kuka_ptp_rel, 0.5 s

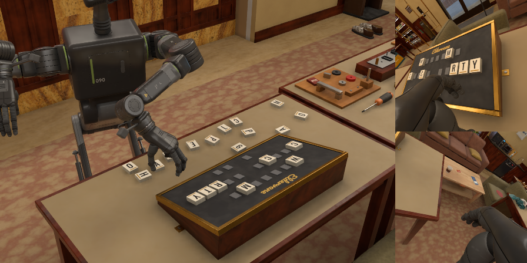R joints 125 88 -81 132 -94 93 -130, 367 -360 216, 0 0 -100, 99 -15 0, 96, tips 15 -12 123, 21 106 124, 4 106 125, -13 107 122, -28 104 102. L joints 114 2 -112 65 76 -93 115, 626 46 103, 7 2 -100, -60 -80 -6, 67, tips 15 -6 124, 24 -88 126, 6 -88 125, -10 -40 66, -22 -39 59. Torso joints 206. Base. Camera 1721 -274 996, -78 30 -55, 36 93 0

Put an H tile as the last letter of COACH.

R: PTP_REL {A1 -0.05, A2 0.04, A3 -0.05, A4 0.14, A5 -0.06, A6 -0.05, A7 0.10}
L: PTP_REL {A1 -7.27, A2 -8.40, A3 6.69, A4 -8.55, A5 12.44, A6 -20.14, A7 35.44}
L: GRIP(66.8)
